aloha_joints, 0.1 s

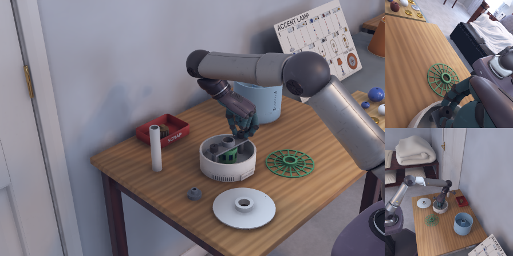R joints -23 45 -27 62 -1 106 145, 548 9 96, 2 -1 -100, -84 -54 -1, 16, tips 13 31 124, 24 61 125, 5 63 125, -10 43 56, -22 42 51. Torso joints 487. Base. Camera -273 967 867, 63 -59 -52, -69 -72 -2
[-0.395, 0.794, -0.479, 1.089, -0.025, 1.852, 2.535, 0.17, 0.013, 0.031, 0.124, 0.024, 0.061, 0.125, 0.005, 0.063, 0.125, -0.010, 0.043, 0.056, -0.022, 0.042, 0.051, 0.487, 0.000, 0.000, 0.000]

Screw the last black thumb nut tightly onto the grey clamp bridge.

[-0.361, 0.823, -0.487, 1.040, 0.049, 1.915, 2.617, 0.22, 0.013, 0.027, 0.124, 0.024, 0.064, 0.125, 0.005, 0.066, 0.125, -0.010, 0.043, 0.056, -0.021, 0.041, 0.051, 0.487, 0.000, 0.000, 0.000]
